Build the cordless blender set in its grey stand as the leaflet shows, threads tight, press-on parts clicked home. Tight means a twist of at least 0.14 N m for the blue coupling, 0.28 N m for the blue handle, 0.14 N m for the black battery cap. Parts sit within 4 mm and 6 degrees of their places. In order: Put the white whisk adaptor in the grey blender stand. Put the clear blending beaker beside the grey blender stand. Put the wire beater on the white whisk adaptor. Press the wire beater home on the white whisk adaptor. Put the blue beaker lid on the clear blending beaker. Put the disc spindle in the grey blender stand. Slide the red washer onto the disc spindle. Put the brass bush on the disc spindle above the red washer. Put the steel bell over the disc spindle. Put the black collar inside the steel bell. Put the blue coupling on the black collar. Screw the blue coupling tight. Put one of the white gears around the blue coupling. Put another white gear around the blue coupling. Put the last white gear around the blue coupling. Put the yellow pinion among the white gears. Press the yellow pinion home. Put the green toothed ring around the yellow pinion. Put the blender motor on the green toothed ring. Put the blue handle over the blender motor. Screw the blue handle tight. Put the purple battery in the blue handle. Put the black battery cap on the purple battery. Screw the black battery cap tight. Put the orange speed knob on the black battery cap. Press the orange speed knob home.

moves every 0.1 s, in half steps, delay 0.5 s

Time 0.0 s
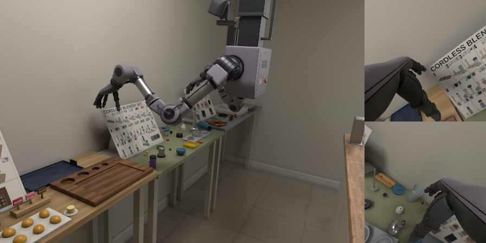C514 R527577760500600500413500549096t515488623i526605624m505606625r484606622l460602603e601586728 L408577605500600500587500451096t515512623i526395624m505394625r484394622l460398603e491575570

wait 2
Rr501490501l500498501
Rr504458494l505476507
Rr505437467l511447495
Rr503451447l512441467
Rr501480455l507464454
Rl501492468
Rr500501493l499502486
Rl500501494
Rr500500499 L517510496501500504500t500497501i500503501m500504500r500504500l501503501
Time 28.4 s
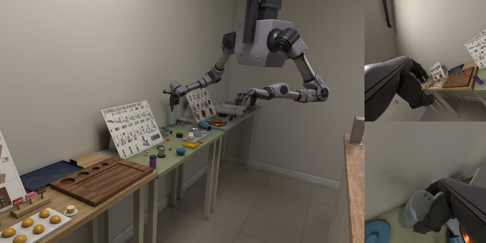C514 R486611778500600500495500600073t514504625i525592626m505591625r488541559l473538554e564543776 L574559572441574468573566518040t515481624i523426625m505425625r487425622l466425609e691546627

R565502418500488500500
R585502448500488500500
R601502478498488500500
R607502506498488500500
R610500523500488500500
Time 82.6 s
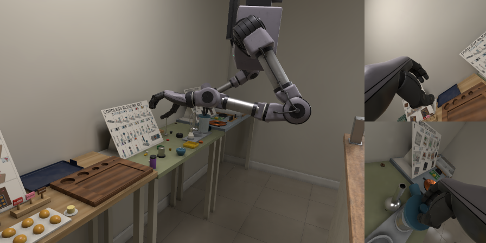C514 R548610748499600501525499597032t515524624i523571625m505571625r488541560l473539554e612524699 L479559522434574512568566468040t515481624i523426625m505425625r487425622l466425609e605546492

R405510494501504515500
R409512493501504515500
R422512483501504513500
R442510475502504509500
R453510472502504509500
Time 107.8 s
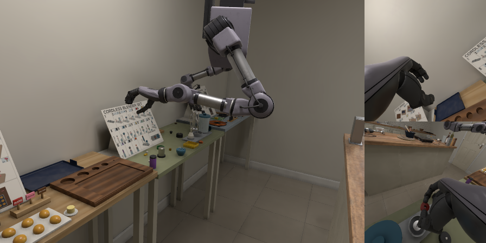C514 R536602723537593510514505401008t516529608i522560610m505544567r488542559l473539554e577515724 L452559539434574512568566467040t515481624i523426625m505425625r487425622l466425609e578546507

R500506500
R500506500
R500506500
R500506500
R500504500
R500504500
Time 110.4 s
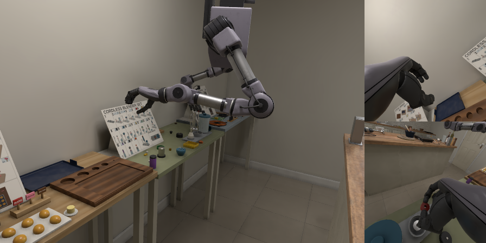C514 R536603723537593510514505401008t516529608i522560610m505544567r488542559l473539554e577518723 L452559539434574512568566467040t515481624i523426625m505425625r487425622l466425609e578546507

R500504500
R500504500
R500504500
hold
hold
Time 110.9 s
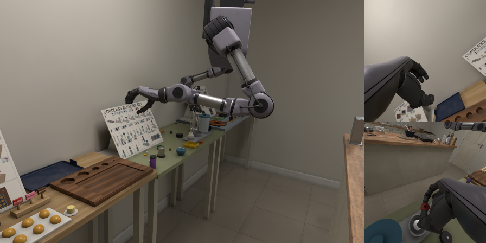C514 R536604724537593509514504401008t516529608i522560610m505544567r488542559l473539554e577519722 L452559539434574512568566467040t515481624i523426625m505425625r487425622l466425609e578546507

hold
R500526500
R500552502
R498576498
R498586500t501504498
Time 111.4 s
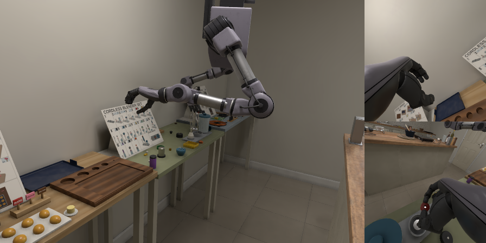C514 R536605724537593510514505401008t516529608i522560610m505544567r488542559l473539554e577521721 L452559539434574512568566467040t515481624i523426625m505425625r487425622l466425609e578546507

R500592498i500496498m500500499r500500499l500500499
R500592498t501505498i500495498m500500498l500501498
R498584500m500500497r500501498
R498574500t501506498i500494497r500501498l500501498
R498560500m500501498r500501498
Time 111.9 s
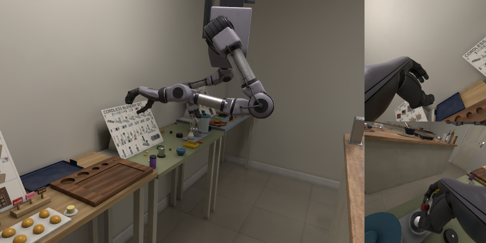C514 R536617724537593509514504401008t516529608i522560610m505544567r488542559l473539554e574532713 L452559539434574512568566467040t515481624i523426625m505425625r487425622l466425609e578546507

R500540500
R500520500m500501499
Rt501504499i500496498
Rt500501500i500499500
Rt500499500i500501500
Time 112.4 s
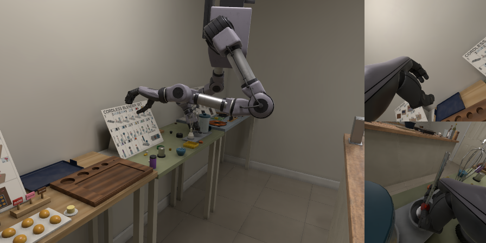C514 R536639723537592508514503401008t516529608i522559610m505544564r488543557l472540552e559549699 L452559539434574512568566467040t515481624i523426625m505425625r487425622l466425609e578546507

Rm500499501
Rt500499500
Rt500499500i500501500
Rt500497500i500503500
Rt500495500i500505500
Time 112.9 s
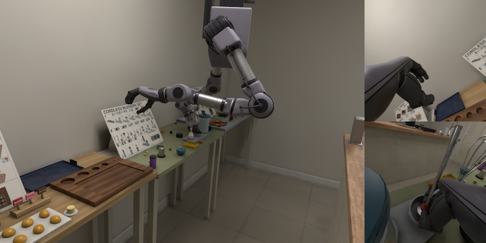C514 R536643723537593509514504401009t516529608i522560610m505545563r488543556l472540551e554551696 L452559539434574512568566467040t515481624i523426625m505425625r487425622l466425609e578546507

Rt500497500i500505500m500500502r500499502l500499502
Rt500501500m500499506r500499505l500499504
Rm500500506r500499505l501498505
Rm500500506r500499505l500499505
Rm500500504r500499504l500499504
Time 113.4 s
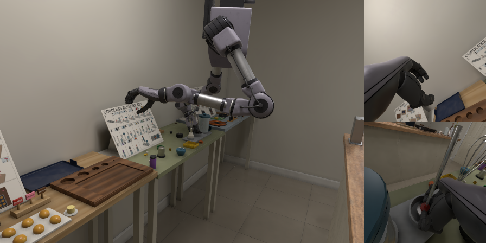C514 R536643724537593510514505401015t515525608i522564610m505544564r488543556l472540551e554551696 L452559539434574512568566467040t515481624i523426625m505425625r487425622l466425609e578546507

Rm500500503r500499504
hold
R498496500m500500501
R492470500500502502500
R487440501500504502500t500501500i500499499
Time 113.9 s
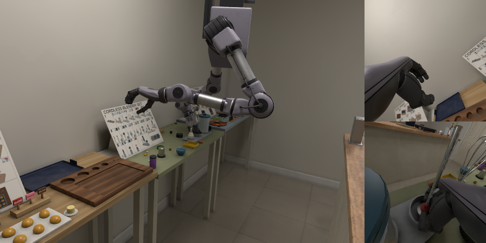C514 R536643724537593510514505401015t515525608i523567610m505544572r489541563l473538558e554551696 L452559539434574512568566467040t515481624i523426625m505425625r487425622l466425609e578546507

R489412504499514506500t500502500i500498499
R489398502498524512500t501504499i500495498m500500497r500500498l500500498
R491390502497528514500t500499500i500500501m500500501r500499500l500500501
R488388498497528514500t500502500i500499500m500499500r500500499l500501500
R474394488495528513500t499499501i500502501m500500501r500500501l500500501
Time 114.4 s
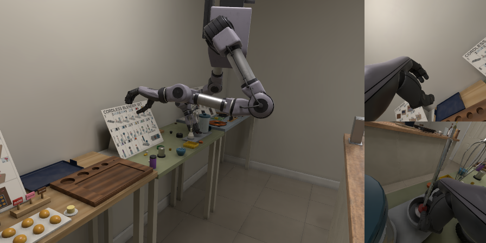C514 R534637724536593509513505401015t515526608i523567610m505544574r489540566l473538559e560548699 L452559539434574513568566467040t515481624i523426625m505425625r487425622l466425609e578546507

R456406478495530513500
R434432464497530514500t500499500
R420462452499530514500
R415484437499530514500
R421494428501530515500
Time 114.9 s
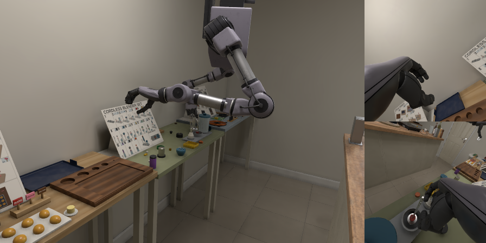C514 R531612723528596503493505400011t516528608i522564609m505543574r489540565l473538559e577525718 L452559539434574513568566467040t515481624i523426625m505425625r487425622l466425609e578546507

R441500414501528515500
R464502400503528515500
R488502391505530513500
R505502389505530515500
R511506400503526515500
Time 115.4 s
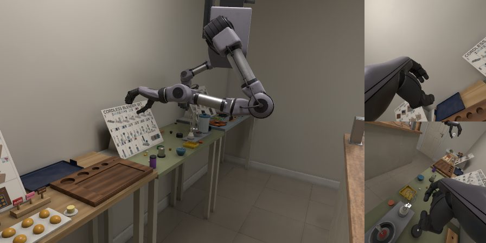C514 R512599711516599497466503406013t515527608i523565610m505544574r489540566l473538559e574503730 L452559539434574512568566467040t515481624i523426625m505425625r487425622l466425609e578546507

R509514418504520511500
R492528443500500500500
R474538458497480493500
R463542463494468489500
R465544464495464487500
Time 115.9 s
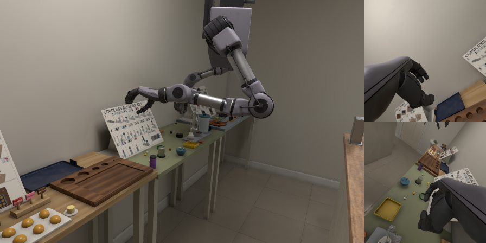C514 R506600685504600499443501418013t515527608i523566610m505544574r489540566l473538559e585513722 L452559539434574512568566467040t515481624i523426625m505425625r487425622l466425609e578546507

R467544464495464487500
R465544464495464485500
R465542464497466485500
R467542464499466485500
R467544464501464486500
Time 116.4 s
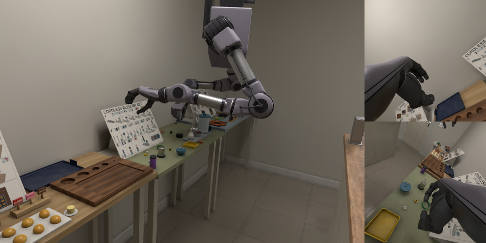C514 R502608671507600498452501412013t515527608i523566610m505544574r489540566l473538559e589544693 L452559539434574512568566467040t515481624i523426625m505425625r487425622l466425609e578546508

R465544462501464486500
R465544462501466486500
R467544464503466486500
R467546464505464487500
R471546465505466487500
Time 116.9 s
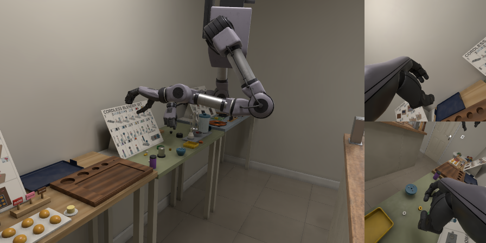C514 R494620661520598499483502402013t515527608i523566610m505544574r489540566l473538559e564562668 L452559539434574512568566467040t515481624i523426625m505425625r487425622l466425609e578546508

R482546472504472489500
R490540481504482493500
R498526491503490497500
hold
R500502500
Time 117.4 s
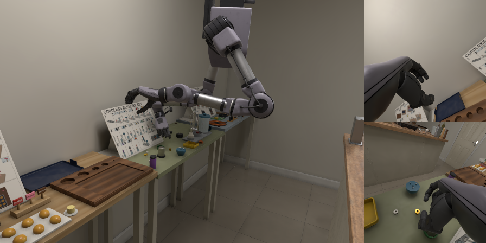C514 R485632652532594508515503401013t515527608i523566610m505544574r489540566l473538559e537563650 L452559539434574512568566467040t515481624i523426625m505425625r487425622l466425609e578546508

hold
R504502501
R516514503
R529528506
R531540507
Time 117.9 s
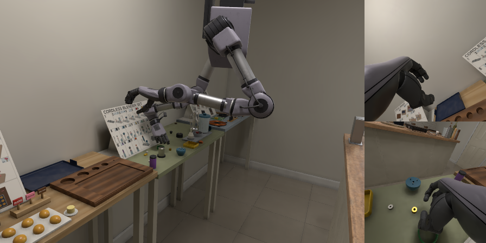C514 R483639648535592514527504404013t515527608i523566610m505544574r489540566l473538559e524559645 L452559539434574512568566467040t515481624i523426625m505425625r487425622l466425609e578546507

R525546505500500502500
R511542504
R503530503
R498516500
hold
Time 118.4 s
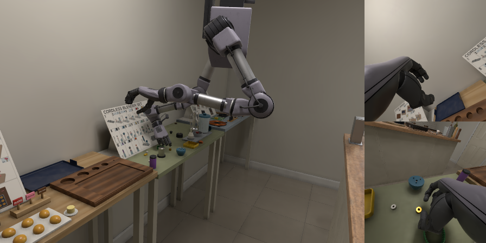C514 R487643649535593514527504404013t515527608i523566610m505544574r489540566l473538559e526560646 L452559539434574512568566467040t515481624i523426625m505425625r487425622l466425609e578546507

hold
Rt499502501i500499501
Rt499505501i499496501
hold
Ri499495500
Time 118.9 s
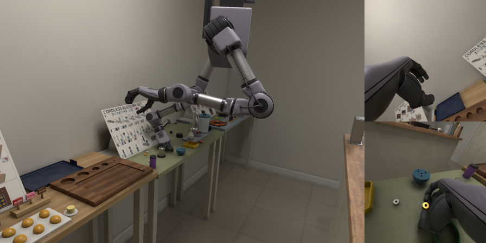C514 R489651650534593514527505404012t516527608i523565609m505544574r489540566l473538559e523559648 L452559539434574512568566467040t515481624i523426625m505425625r487425622l466425609e578546507

Ri499495500
Rt499501500i499495500
Rt500499500i500499499
Rt500502499i500498498m500500498r500500498l500500498
R502502500t500504498i500497497m500500497r500500497
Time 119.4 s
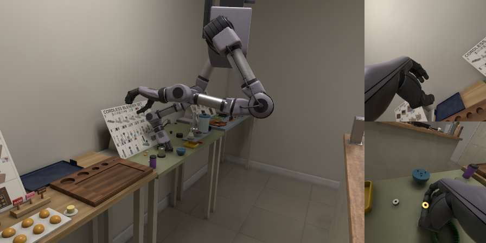C514 R489651650534593514527505404006t516532608i522561610m505544574r489540566l473538559e523559648 L452559539434574512568566467040t515481624i523426625m505425625r487425622l466425609e578546507

Rm500500497r500500497l500500497
Rt500505499i499495498m500500497r500500497
Rt500503500i500497499m500500497r500500497l500500498
Rt500501501i500498500m500500497r500500497l500500498
R500496500t501502500i500497499m500500497r500501498
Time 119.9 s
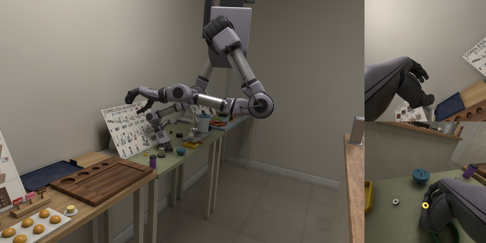C514 R489651650534593514527505404005t516532607i522558609m505544573r489540565l473538558e523559648 L452559539434574512568566467040t515481624i523426625m505425625r487425622l466425609e578546507

R500472510500504500500r500501498l500501498
R498444528500508500500m500501498
R494434558500510500500t500502499i500498499m500500499l500501499
R488438583500512500500t500503499i500497499
R487446601500514498500r500501500
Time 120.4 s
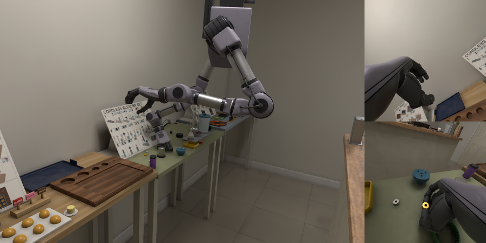C514 R489651650534593514527505404004t516532607i522558609m505544568r489540560l473538555e523559648 L452559539434574512568566467040t515481624i523426625m505425625r487425622l466425609e578546507

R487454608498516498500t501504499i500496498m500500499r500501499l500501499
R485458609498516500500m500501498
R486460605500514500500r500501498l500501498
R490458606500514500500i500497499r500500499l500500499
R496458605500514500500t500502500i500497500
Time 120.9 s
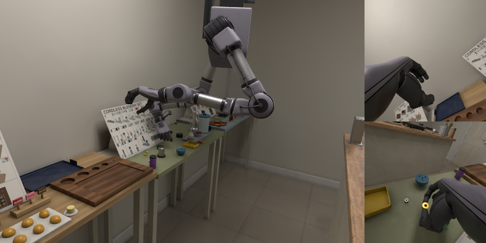C514 R488637663535593511519505402004t515532608i522558609m505544565r488541558l473539553e531561654 L452559539434574513568566467040t515481624i523426625m505425625r487425622l466425609e578546507

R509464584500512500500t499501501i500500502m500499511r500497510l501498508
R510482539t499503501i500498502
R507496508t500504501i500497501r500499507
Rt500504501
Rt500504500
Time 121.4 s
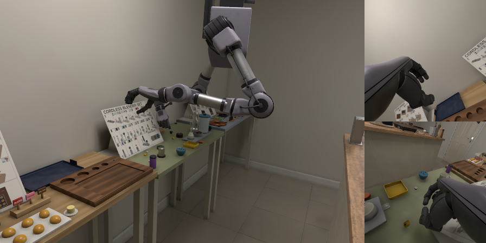C514 R485625694536593506504504400000t516536607i521553607m505545564r488542557l472540551e529555681 L452559539434574513568566467040t515481624i523426625m505425625r487425622l466425609e578546507

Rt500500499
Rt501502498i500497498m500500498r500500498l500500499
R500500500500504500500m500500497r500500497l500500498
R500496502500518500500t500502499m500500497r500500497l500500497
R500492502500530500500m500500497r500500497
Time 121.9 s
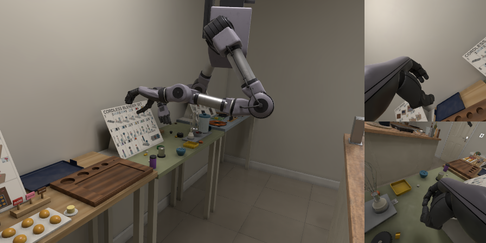C514 R486622699537593504501504400000t516540609i521551610m505544574r489540566l473538559e531553685 L452559539434574512568566467040t515481624i523426625m505425625r487425622l466425609e578546507

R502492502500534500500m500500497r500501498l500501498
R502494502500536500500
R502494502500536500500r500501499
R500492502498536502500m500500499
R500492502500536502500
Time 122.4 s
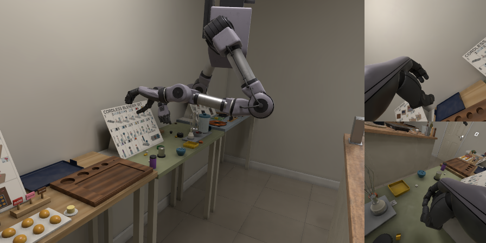C514 R486622699537593501490505401000t515540608i521550609m505544571r489540562l473538556e534553688 L452559539434574513568566467040t515481624i523426625m505425625r487425622l466425609e578546507

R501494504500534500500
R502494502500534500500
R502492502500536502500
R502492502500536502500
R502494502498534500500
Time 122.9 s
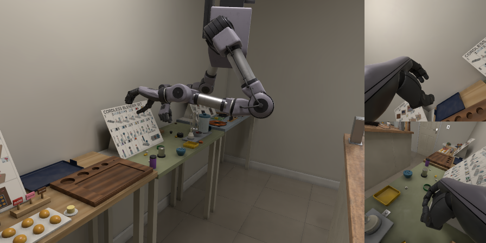C514 R486620699535593489458505409000t515540608i521550609m505544568r488541561l473539555e545551694 L452559539434574513568566467040t515481624i523426625m505425625r487425622l466425609e578546507

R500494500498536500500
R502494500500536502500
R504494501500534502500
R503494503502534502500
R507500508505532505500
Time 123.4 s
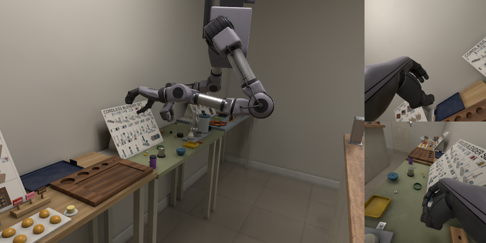C514 R486618699530593479434505425000t515540608i521550609m505544568r488541561l473539555e555549699 L452559539434574513568566467040t515481624i523426625m505425625r487425622l466425609e578546507

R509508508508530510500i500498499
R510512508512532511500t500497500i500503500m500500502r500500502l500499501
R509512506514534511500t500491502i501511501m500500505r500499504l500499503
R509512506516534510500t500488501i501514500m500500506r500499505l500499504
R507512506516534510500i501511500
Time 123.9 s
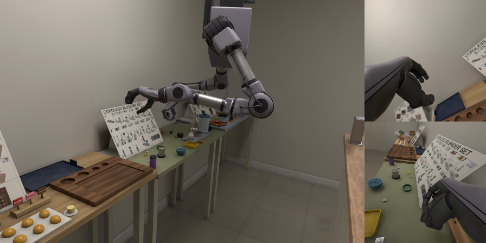C514 R486616700520594471412504452000t515540608i521550609m505544568r488541561l473539555e569543704 L452559539434574513568566467040t515481624i523426625m505425625r487425622l466425609e578546507

R505512505516534510500
R507512506517532508500
R507514506517534506500
R505514505519534506500
R505514503520534504500
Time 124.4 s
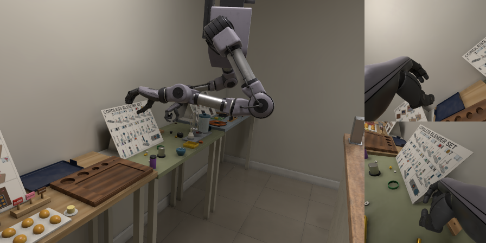C514 R488619702505598479402501478008t515530609i522562609m505544574r489540565l473538559e580541703 L452559539434574513568566467040t515481624i523426625m505425625r487425622l466425609e578546507

R505514503518534502500
R505516505518534500500
R503516505520534500500
R503514505520534500500
R503514505519534498500
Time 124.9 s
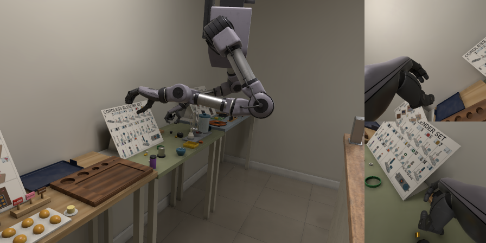C514 R489623704494600495401495512012t515527609i523565609m505544574r489540566l473538559e590547686 L452559539434574512568566467040t515481624i523426625m505425625r487425622l466425609e578546507

R503516505519536496500
R503516505519536496500
R503514505518534494500
R503514507518534494500
R501514506518534494500
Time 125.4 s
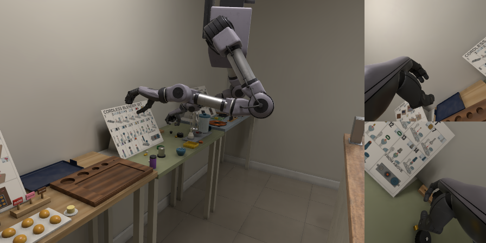C514 R490626706495599511408491537012t515527609i523565609m505544574r489540566l473538559e589553672 L452559539434574512568566467040t515481624i523426625m505425625r487425622l466425609e578546507

R501514504516534491500
R501514506515534489500
R500514508515534489500
R501514506515534489500
R501514504513532488500
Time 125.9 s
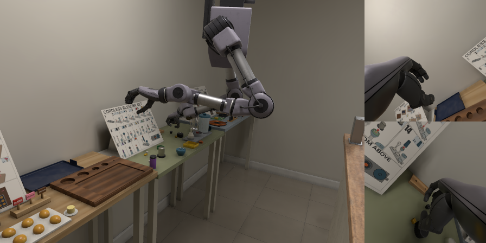C514 R491629708506596527423487563012t515527609i523565609m505544574r489540566l473538559e582559660 L452559539434574512568566467040t515481624i523426625m505425625r487425622l466425609e578546507

R501514506513534486500
R500514508511534486500
R500514508511534486500
R502516509509532486500
R502520509507528485500
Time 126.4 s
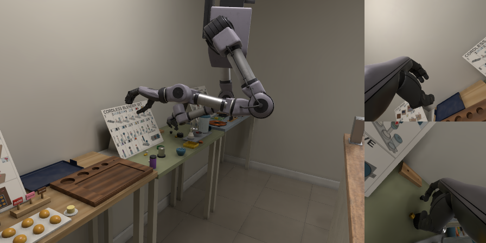C514 R493633710526590535447483583012t515527609i523565609m505544574r489540566l473538559e566563653 L452559539434574512568566467040t515481624i523426625m505425625r487425622l466425609e578546507

R504520509504520489500
R503512505
hold
R500502500500500500500
hold
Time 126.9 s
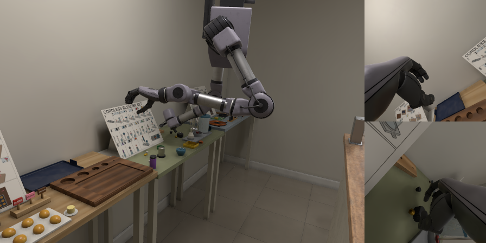C514 R494637712545583533470480593012t515527609i523565609m505544574r489540566l473538559e551564653 L452559539434574512568566467040t515481624i523426625m505425625r487425622l466425609e578546507

hold
R507514506
R514530511
R516540512
R513540507500502500500
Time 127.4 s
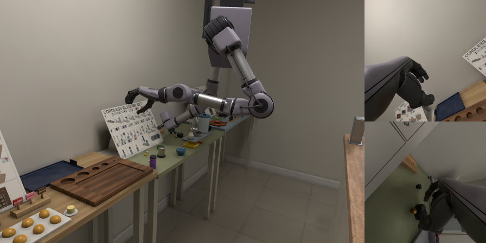C514 R494639713550581531475479595012t515527609i523565609m505544574r489540566l473538559e544564654 L452559539434574512568566467040t515481624i523426625m505425625r487425622l466425609e578546507

R507532504
R506524501
R504512501
hold
Rt501500500
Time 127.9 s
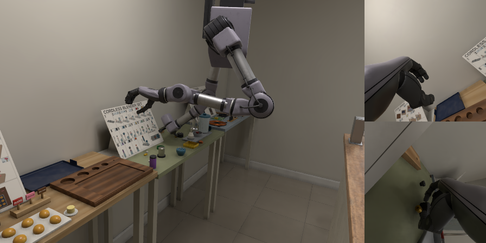C514 R497646715551580531475479595012t515527609i523565609m505544574r489540566l473538559e542563655 L452559539434574512568566467040t515481624i523426625m505425625r487425622l466425609e578546507

Rt502502500i500499500
Rt501505500i499495500
R502502500t501504501
Rt501503501i500495500
Ri500495500
Rt501502500i500495500
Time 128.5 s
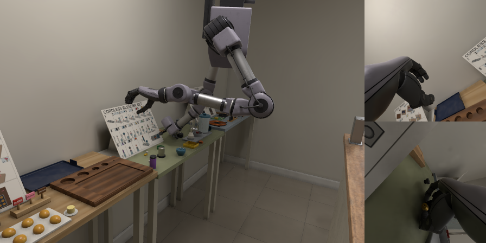C514 R498650715551581530476480595012t514528608i523565609m505544574r489540566l473538559e538563656 L452559539434574512568566467040t515481624i523426625m505425625r487425622l466425609e578546507

Rt501498500i500499500
Rt501501499i500498498m500500499r500500499l500500499
R502502498t502504498i500496497m500500497r500500497l500500497
hold
Rt501504499i500497499m500500497r500500497l500500497
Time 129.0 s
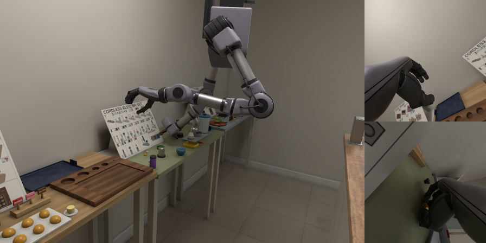C514 R498650715551581530476480595004t514532608i522558610m505544574r489540566l473538559e538563656 L452559539434574512568566467040t515481624i523426625m505425625r487425622l466425609e578546507

Ri500496499m500500497r500500497
Rt501502500i500498499m500500497r500500497l500500498
Ri500498499m500500497l500501498
Rr500501499l500501499
R500496500
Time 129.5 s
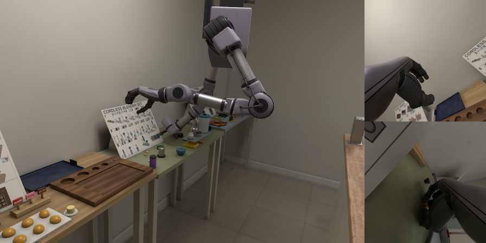C514 R498650715551581530476480595003t515533607i522557609m505544572r489540563l473538557e538563656 L452559539434574512568566467040t515481624i523426625m505425625r487425622l466425609e578546507

R500474500500498502500
R500450500497494505500
R502440500492486510500
R504438501488478516500i500497499
R504438501488474518500t500503499
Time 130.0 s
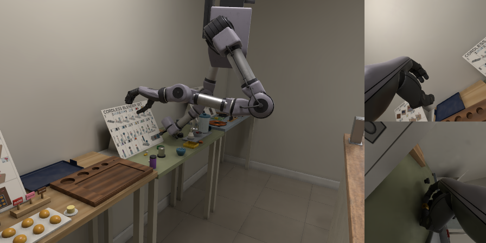C514 R498650715551581530476480595003t515533608i522558609m505544567r489541560l473538554e538563656 L452559539434574512568566467040t515481624i523426625m505425625r487425622l466425609e578546507

R504438501486474517500i500496498m500500498r500501499l500501499
R504440501484474517500t501505499i500496498r500501498l500501498
R502440502484474517500t501505498i500495497m500500497r500501497
R503440503482474517500m500501498l500501498
R502440502483474515500t501506498i500494498m500501498
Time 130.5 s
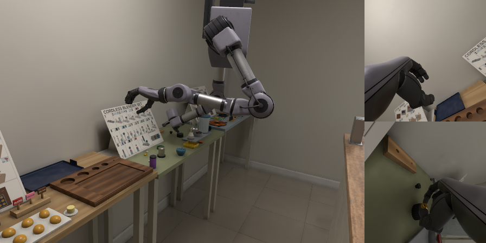C514 R498636715539587530466483593004t515532608i522557609m505544567r488541560l473538554e555564655 L452559539434574513568566467040t515481624i523426625m505425625r487425622l466425609e578546507

R502440502481474514500t501504499i500496499
R502442502481474514500t501503499
R503440503479474512500i500497498m500499502r500500501l500499501
R503440503479474510500l500499502
R501442504479474510500t501504499i500496498
